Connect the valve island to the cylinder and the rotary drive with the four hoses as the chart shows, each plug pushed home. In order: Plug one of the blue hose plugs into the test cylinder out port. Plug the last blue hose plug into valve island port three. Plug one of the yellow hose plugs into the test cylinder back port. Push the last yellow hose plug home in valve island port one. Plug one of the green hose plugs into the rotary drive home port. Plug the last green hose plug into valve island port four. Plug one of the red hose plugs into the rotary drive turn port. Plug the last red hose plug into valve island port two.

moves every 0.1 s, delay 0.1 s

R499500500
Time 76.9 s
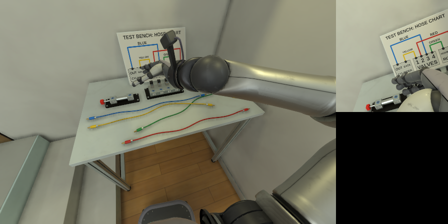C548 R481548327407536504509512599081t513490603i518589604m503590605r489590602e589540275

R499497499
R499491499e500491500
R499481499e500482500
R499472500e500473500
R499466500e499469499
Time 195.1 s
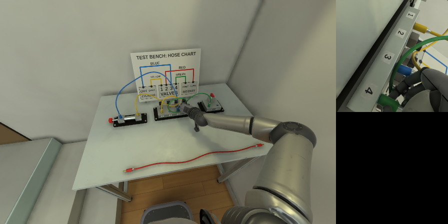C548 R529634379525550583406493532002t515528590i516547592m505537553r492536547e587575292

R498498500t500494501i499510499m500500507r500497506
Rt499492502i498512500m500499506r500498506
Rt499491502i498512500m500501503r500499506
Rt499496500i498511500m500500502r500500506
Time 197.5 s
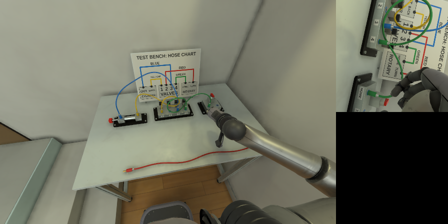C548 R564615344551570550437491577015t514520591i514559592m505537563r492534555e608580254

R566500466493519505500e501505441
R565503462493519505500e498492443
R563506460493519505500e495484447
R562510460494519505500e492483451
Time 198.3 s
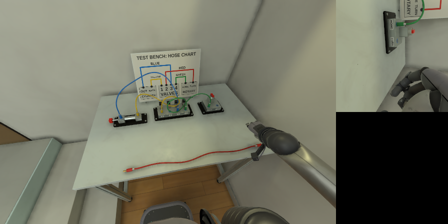C548 R605622322555581518473498596015t514520591i514559592m505537563r492534555e607579221

R536535495497508502500e502478508
R523530498e502483510
R511520499e502489508
R504510500e501496506
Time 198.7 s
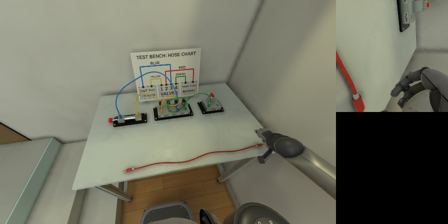C548 R616631320554583510482500598015t514520591i514559592m505537563r492534555e607572222

hold
hold
hold
hold
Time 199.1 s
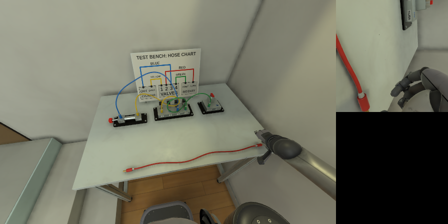C548 R617634320554583510482500598015t514520591i514559592m505537563r492534555e607572223

R503505502e501497506
R507512503e502494509
R509520504
R508525503500499501500
R505523502
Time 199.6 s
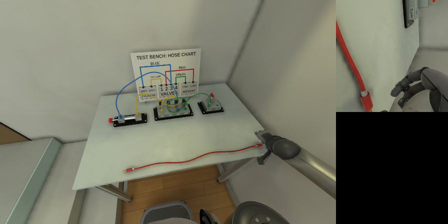C548 R619637320554583510482500598015t514520591i514559592m505537563r492534555e608571225

R502519501
R500515501
R500512500
hold
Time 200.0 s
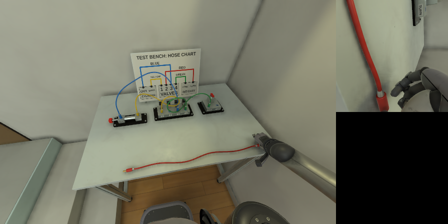C548 R621644321554584510481500598015t514520591i514559592m505537563r492534555e608572228

R499504500
hold
Rt500502500i500496500
Rt500503500i500495500
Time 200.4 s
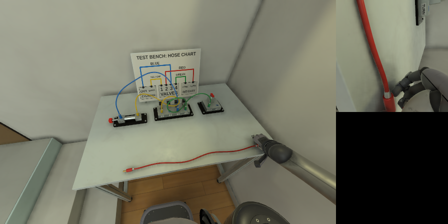C548 R621646321554584510481500598015t514520591i514559592m505537563r492534555e608573228

Ri500495500
Rt501503500i501495500
Ri501495500
Rt500503500i500495500
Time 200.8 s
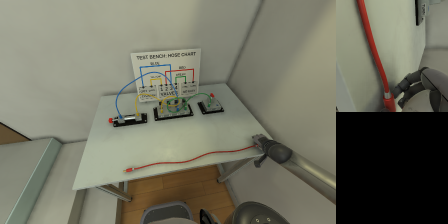C548 R621646321554584510481500598010t514523591i515554592m505537562r492534555e608573228

Rt500503500i500495500
Rt500503500i501495500
Rt500500499i500499499
Rt501502498i501497498m500500498r500500499
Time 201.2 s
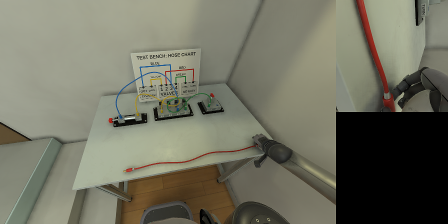C548 R621646321554584510481500598005t514526591i515549592m505537562r492534555e608573228

Rt501505496i501494496m500500497r500500497
Rt501505497i501495497
R499499501t500504499i500496499m500500497
R499496501t500502500i501497500m500500497r500500498
